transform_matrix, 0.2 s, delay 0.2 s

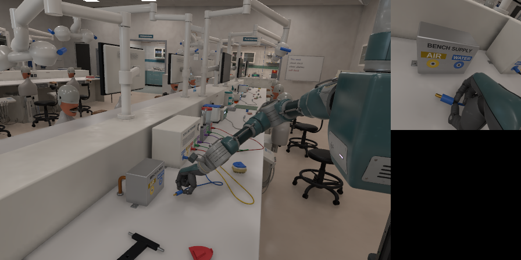R 530 -209 896, 15 25 -96, 85 -53 0, 0, tips 18 35 106, 19 53 108, 7 43 67, -10 41 60, -21 40 55. Base. Camera 280 569 1385, 25 -93 -27, -96 -28 6
matrix: 0.511 0.846 0.153 0.530 0.809 -0.533 0.249 -0.209 0.292 -0.003 -0.956 0.896; gripper: 0.000; thumb: 0.018 0.035 0.106; index: 0.019 0.053 0.108; middle: 0.007 0.043 0.067; ring: -0.010 0.041 0.060; little: -0.021 0.040 0.055
base: 0.000 0.000 0.000

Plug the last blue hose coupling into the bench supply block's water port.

matrix: 0.590 0.784 0.193 0.533 0.744 -0.620 0.249 -0.212 0.315 -0.003 -0.949 0.908; thumb: 0.018 0.038 0.104; index: 0.020 0.050 0.106
base: 0.000 0.000 0.001
